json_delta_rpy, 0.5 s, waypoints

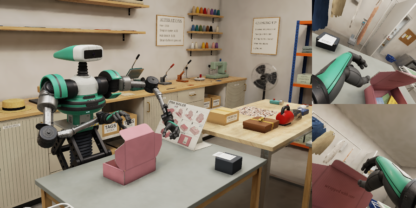R 450 -4 271, 88 -2 -48, 48 -1 88, 30, tips 15 25 124, 23 70 123, 6 68 125, -10 40 61, -21 40 55. L 534 230 180, 23 -90 -38, -97 -25 1, 29, tips 15 -25 125, 24 -68 125, 7 -69 125, -10 -40 66, -21 -39 60. Base. Camera 1655 -1031 726, -68 70 -21, 72 70 1

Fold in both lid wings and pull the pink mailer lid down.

{"right": {"position": {"x": -17.0, "y": 0.2, "z": 12.0}, "rotation": {"roll": -0.1, "pitch": 0.3, "yaw": -0.1}, "grip": 0.30, "thumb": {"thumb_x": 0.1, "thumb_y": -0.7, "thumb_z": 0.3}, "index": {"index_x": 0.0, "index_y": -1.0, "index_z": 2.0}, "middle": {"middle_x": 0.0, "middle_y": 1.0, "middle_z": 0.0}, "ring": {"ring_x": -0.1, "ring_y": 0.0, "ring_z": 3.8}, "little": {"little_x": 0.4, "little_y": -1.1, "little_z": 4.0}}, "left": {"position": {"x": -1.1, "y": 0.1, "z": -0.1}, "rotation": {"roll": 0.1, "pitch": 0.0, "yaw": 0.1}, "thumb": {"thumb_x": 0.0, "thumb_y": -0.3, "thumb_z": 0.1}, "index": {"index_x": 0.0, "index_y": 0.0, "index_z": 0.5}, "middle": {"middle_x": 0.0, "middle_y": 0.7, "middle_z": 0.0}, "ring": {"ring_x": -0.1, "ring_y": -0.1, "ring_z": -0.4}, "little": {"little_x": 0.3, "little_y": 0.1, "little_z": -0.1}}, "base": {"forward": 0.0, "left": -0.3, "turn_left": 0.0}}
